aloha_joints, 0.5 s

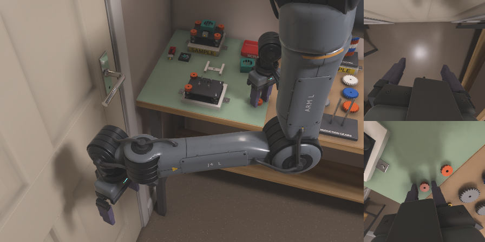R joints -36 14 -21 111 5 -73 50, 174 -177 17, 0 0 -100, -48 -88 0, 37. L joints -10 -6 31 101 -27 -90 -4, 330 380 70, 0 0 -100, 0 -100 0, 94. Torso joints 786. Base. Camera -23 729 852, 33 -61 -72, -88 -47 0
[-0.168, -0.100, 0.534, 1.766, -0.468, -1.571, -0.074, 1.00, -0.624, 0.249, -0.371, 1.934, 0.080, -1.266, 0.870, 0.39, 0.786, 0.000, 0.000, 0.000]

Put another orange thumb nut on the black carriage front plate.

[-0.168, -0.100, 0.534, 1.766, -0.468, -1.571, -0.074, 1.00, -0.626, 0.257, -0.373, 1.970, 0.079, -1.298, 0.850, 0.20, 0.786, 0.000, 0.000, 0.000]
